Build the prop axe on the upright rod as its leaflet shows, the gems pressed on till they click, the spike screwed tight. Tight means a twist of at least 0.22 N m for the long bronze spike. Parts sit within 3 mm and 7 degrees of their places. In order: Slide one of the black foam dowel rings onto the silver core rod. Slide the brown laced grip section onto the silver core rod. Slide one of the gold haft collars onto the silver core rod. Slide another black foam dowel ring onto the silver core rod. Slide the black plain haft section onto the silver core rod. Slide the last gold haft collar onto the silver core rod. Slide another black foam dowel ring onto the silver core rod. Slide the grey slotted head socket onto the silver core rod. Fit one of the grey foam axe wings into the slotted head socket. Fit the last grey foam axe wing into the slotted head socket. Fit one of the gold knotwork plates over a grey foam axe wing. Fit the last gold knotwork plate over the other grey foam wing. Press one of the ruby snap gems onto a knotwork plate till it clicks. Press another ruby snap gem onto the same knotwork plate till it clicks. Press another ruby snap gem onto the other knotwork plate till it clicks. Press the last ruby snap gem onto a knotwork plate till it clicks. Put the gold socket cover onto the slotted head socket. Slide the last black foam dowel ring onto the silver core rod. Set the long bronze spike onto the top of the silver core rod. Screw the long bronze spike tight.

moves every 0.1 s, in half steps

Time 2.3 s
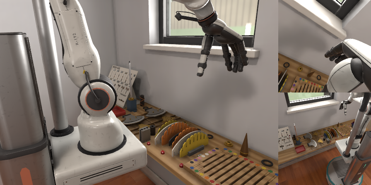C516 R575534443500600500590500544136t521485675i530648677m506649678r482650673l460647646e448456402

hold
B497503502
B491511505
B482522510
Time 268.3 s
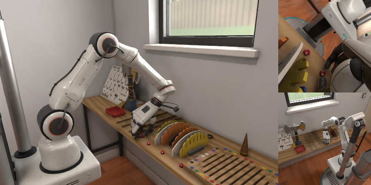C516 R498632494485597522417500444014t524542655i525591657m509562605r486557593l470555583e464507457

R493456505
R495452506
R496464505
R497478500
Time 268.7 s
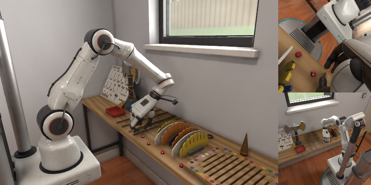C516 R497624496486597522417500444013t524542654i525591657m509562605r486557594l470555584e460503456

hold
hold
hold
hold
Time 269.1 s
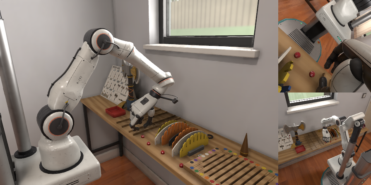C516 R497623496485597522417500444013t524542654i525591657m509562605r486557594l470555584e460503455

hold
hold
R498500499
hold
hold
R498498499
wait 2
Rt514507503i499508506m499501503r500500501
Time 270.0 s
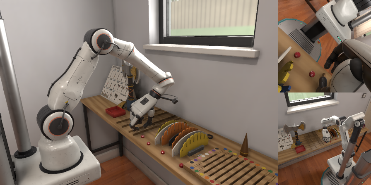C516 R497623496485597522417500444013t524542654i525591657m509562605r486557594l470555584e460503455

Rt547529500i496546511m498512541r499498519l500499506
Rt563554484i500580501m495569573r495532565l497507536
Rt549571464i512589477m498632546r490604568l484554562
Rt511573453i512553476m499629496r490644515l479607535
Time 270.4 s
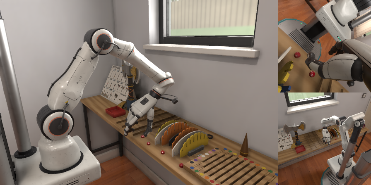C516 R497623496485597521417500444040t593596640i526676659m505639681r480598666l469569630e460503456

Rt485552464i511520486m501572471r495599481l477599498
Rt487523482i506509492m501521484r500535479l487551479
Rt493502501i504501499m501493505r501502498
Rt497487516i503485513m500440527r501473516l500492506
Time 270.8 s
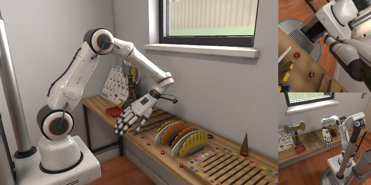C516 R497623496485597521417500444037t584645606i538700642m506707655r476697647l446667628e460503456

Rt486478524i503474521m501370502r506398518l506448520
Rt473473521i503470521m501368434r509364463l519397493
Rt469481513m501425413r508402418l521404446
Rt479489504i501489506r503469427l506451436
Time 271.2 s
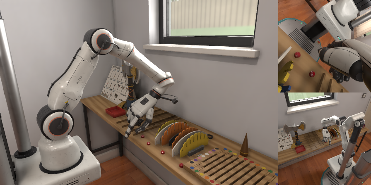C516 R497623496485596522417500444000t554617634i542666667m507556608r485553615l461560619e460503455

Rt493496501i499490505r501500469l508491463
Rt499497500m500501496r500501492l504501491
R497498500l502501494
R492498501502504501500t500498500r500500499l502501497
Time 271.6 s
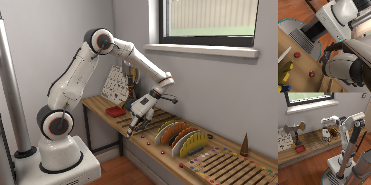C516 R497623496485597522417500444000t547612634i541656672m507557591r486553584l469552581e460503456

R482496503503508503500t500499500l501501497
R467492508503512505500l500501498
R447490515505518510500
R434486522509524513500l500500499
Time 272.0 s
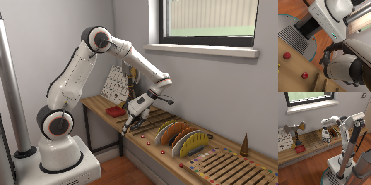C516 R490622499484595526412498452000t547611634i541656672m507557591r486553583l469554578e457501454

R425484528513528516500
R425478535515530516500
R431476541517530517500
R438472544518530519500
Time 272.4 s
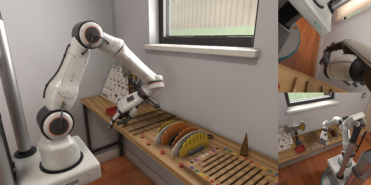C516 R476618506482591537405493470000t547611634i541656672m507557591r486553583l469553577e450496449

R445468548520530517500
R453466552521530515500
R460464553521530515500
R467460553521530515500
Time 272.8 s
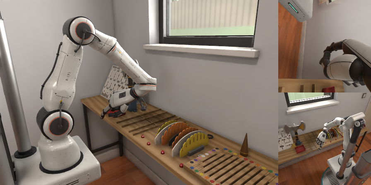C516 R464610520484582555401484494000t547611634i541656672m507557591r486553583l469553577e443492445

R474456554522530514500
R481454552524528512500
R487452552524530512500
R495452551522530511500
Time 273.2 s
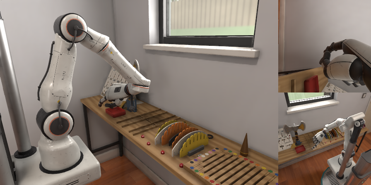C516 R460599533492572569404475514000t547611634i541656672m507557591r486553583l469553577e437490441

R501450548523530510500
R505448546523530510500
R510446543523530510500
R516444540525530508500
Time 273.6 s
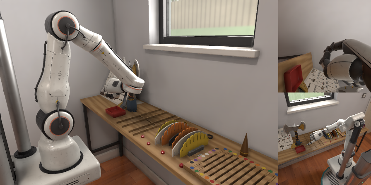C516 R462588544504560580412465531000t547611634i541656672m507557591r486553583l469553577e431488437

R521442537525530508500
R525442532523532507500
R529444528522532508500
R530444523523532507500
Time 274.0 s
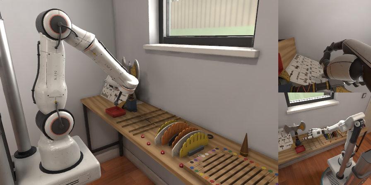C516 R467577551519549585421456543000t547611634i541656672m507557591r486553583l469553577e425487434

R534444519522532506500
R536446513520532507500
R539446510520532507500
R541448504520532507500
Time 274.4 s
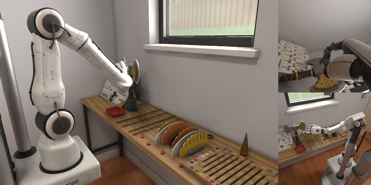C516 R476565556537539585436444553000t547611634i541656672m507557591r486553583l469553577e420486430

R543450500519534509500
R544454495516534509500
R543458493516534509500
R544462485515534510500
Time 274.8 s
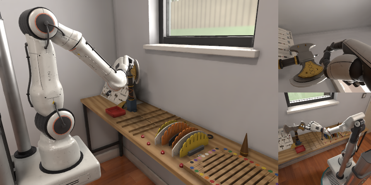C516 R488553555557531576457432560000t547611634i541656672m507557591r486553583l469553577e416486426

R544466483514534512500
R541474480512534513500
R540482479511534515500
R537490476510534516500
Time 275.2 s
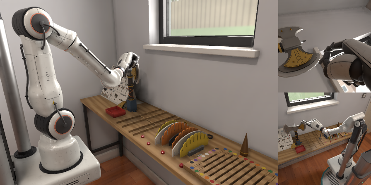C516 R497548551569532565478424561000t547611634i541656672m507557591r486553583l469553577e414486422

R534496473507532519500
R529506472504532522500
R525514474502530523500
R518524476500528524500
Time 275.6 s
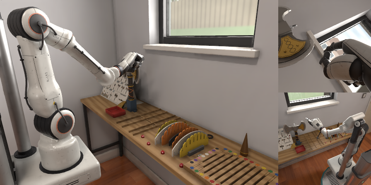C516 R505550544577543547508420559000t547611634i541656672m507557591r486553583l469553577e412486419

R511532478499528526500
R503542481496526529500
R496548486495522530500
R489552491492520530500
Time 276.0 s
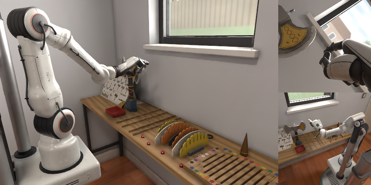C516 R506560539574560532536425556000t547611634i541656672m507557591r486553583l469553577e413486419

R480558496490518533500
R470562501488514535500
R464562506490510533500
R457564510488508535500
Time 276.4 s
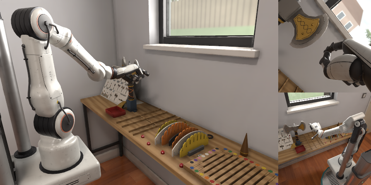C516 R499575539559578520559442556000t547611634i541656672m507557591r486553583l469553577e415486422

R450562515487506536500
R442562521487504536500
R438562526487500536500
R433560535487498536500
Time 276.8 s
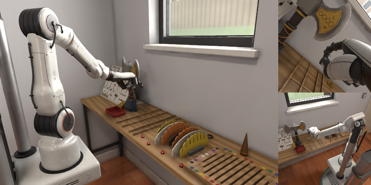C516 R485590543536593510574465558000t547611634i541656672m507557591r486553583l469553577e417486429

R431556541488496535500
R430552548488492532500
R432550555489490531500
R437548564491486529500
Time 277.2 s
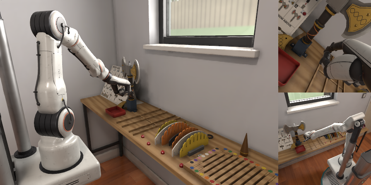C516 R468603554512599502576489564000t547611634i541656672m507557591r486553583l469553577e420487441

R444544571491484526500
R458536567493484520500
R473530559495484512500
R485520542498488509500
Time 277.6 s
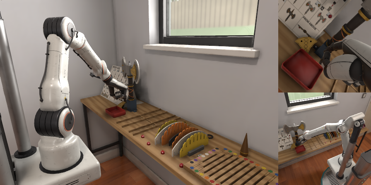C516 R457612568498600495568505573000t547611634i541656672m507557591r486553583l469553577e423492457

R492512525500494506500
R499504510
hold
hold
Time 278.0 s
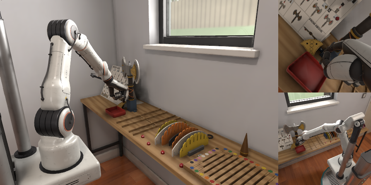C516 R456614572495600494566507575000t547611634i541656672m507557591r486553583l469553577e423493461

hold
hold
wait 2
R501496498
hold
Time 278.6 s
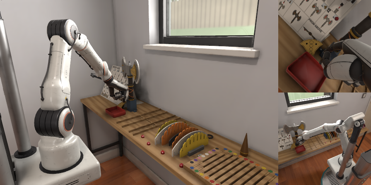C516 R456614572495600495566507574000t547611634i541656672m507557591r486553583l469553577e423493460

hold
hold
R498510499
R498522499
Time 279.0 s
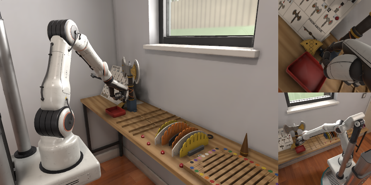C516 R456614572495600495566507574000t547611634i541656672m507557591r486553583l469553577e424493461

R497536500
R497544503
R495546506
R492538509
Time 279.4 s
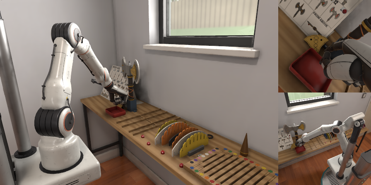C516 R455625574495600494566507574000t547611634i541656672m507557591r486553583l469553577e424496466

R487524515
R483508520
R482500524
R482498524
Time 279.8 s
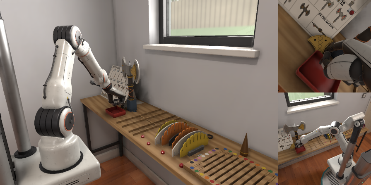C516 R452627579495600495566507574000t547611634i541656672m507557591r486553583l469553577e424499471

R482498524
R483496522
R482498524
R480498523
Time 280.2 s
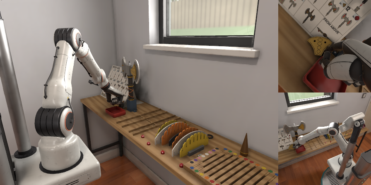C516 R448627584495600495566507574000t547611634i541656672m507557591r486553583l469553577e423501475

R484498518
R488498514
R492496509500498500500
hold
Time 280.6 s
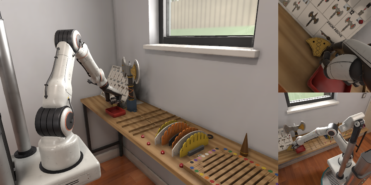C516 R445627588496600494566507575000t547611634i541656672m507557591r486553583l469553577e422503477

hold
hold
hold
hold
